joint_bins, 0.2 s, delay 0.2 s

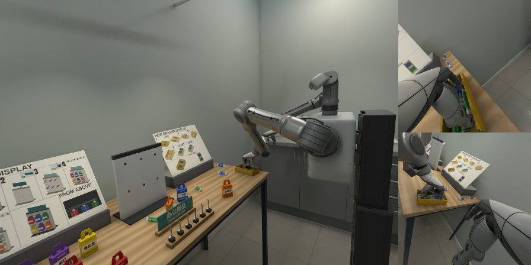R joints 45 114 -63 121 136 -25 -34, 482 -474 126, 5 20 -98, 86 49 15, 61, tips 10 -2 134, 16 104 135, 7 47 80, -11 43 71. L joints 113 2 -119 100 55 -53 132, 532 -226 18, 0 0 -100, -98 20 0, 41, tips 12 -12 134, 16 -90 136, 7 -49 68, -11 -47 60. Torso joints 699. Base. Camera 1 1124 553, 57 -81 -17, -82 -56 -7

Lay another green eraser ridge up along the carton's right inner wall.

128 128 128 128 128 128 128 151 128 128 128 128 128 128 128 128 128 128 128 128 128 128 128 128 128 128 128 107 128 129 128 128 128 128 128 128 128 128 128 128 128 128 128 128
